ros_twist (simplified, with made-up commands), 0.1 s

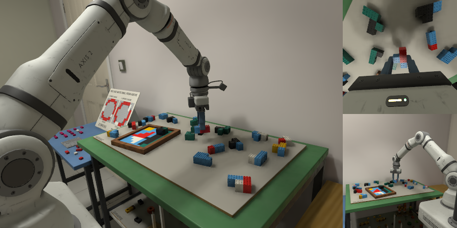R 672 132 77, 1 0 -100, -65 -76 0, 37. Base. Camera 59 -403 363, 63 73 -27, 74 -67 -8

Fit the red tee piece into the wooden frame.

twist: {linear: {x: -0.091, y: 0.188, z: 0.047}, angular: {x: 0.00, y: -0.07, z: -0.53}}
gripper: {position: 0.027}
cmd_vel: {linear: {x: 0.000, y: 0.000}, angular: {z: 0.00}}
